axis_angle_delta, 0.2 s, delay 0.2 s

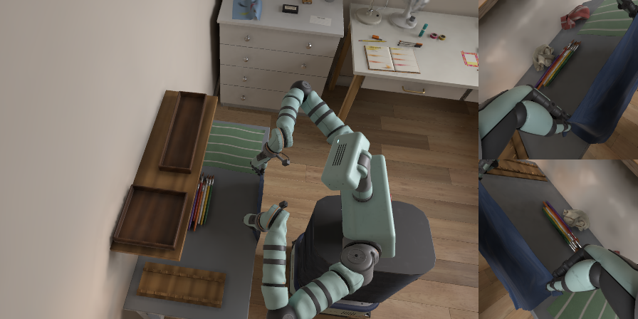R 479 -123 904, -18 5 -98, 96 22 -17, 0, tips 13 34 106, 16 43 106, 3 38 105. L 483 110 906, -18 -5 -98, -95 26 16, 0, tips 14 -33 106, 21 -41 105, 6 -37 105. Base. Camera 523 629 2111, 3 -55 -83, -99 -12 4

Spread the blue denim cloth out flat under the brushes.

right position: 3.8 -0.1 -3.6; rotation: -0.31 0.50 -0.81 4.7; thumb: 0.2 2.2 -0.8; index: 0.0 -1.4 -0.6; middle: 0.1 -0.6 -0.3
left position: 3.8 0.0 -3.6; rotation: 0.31 0.59 0.75 4.3; thumb: 0.0 -2.1 -0.9; index: -0.5 1.0 -0.5; middle: -0.2 0.5 -0.3
base: 0.0 0.0 0.0
